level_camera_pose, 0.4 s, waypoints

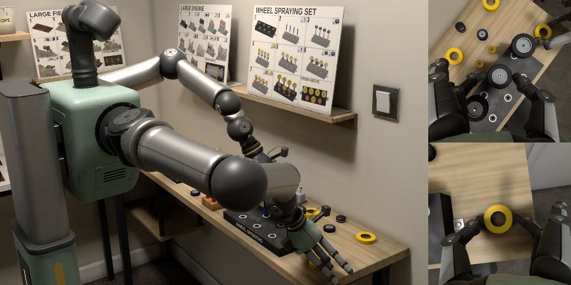R 239 700 1130, 45 87 22, 45 0 -89, 51, tips 0 -38 145, 23 94 136, 0 31 146, -23 97 134. L 162 604 1323, 46 86 -21, -44 2 -90, 45, tips 0 32 145, 23 -90 139, 0 -31 147, -23 -91 138. Base. Camera 718, -2 31 95, 100 5 0
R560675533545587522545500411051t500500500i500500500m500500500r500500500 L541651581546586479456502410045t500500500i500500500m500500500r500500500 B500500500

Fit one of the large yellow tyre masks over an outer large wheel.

R560664534544587523549498413036t500504500i500502498m500496499 L541649581546586480456502410054t500506500i500498499m500495500r500498498
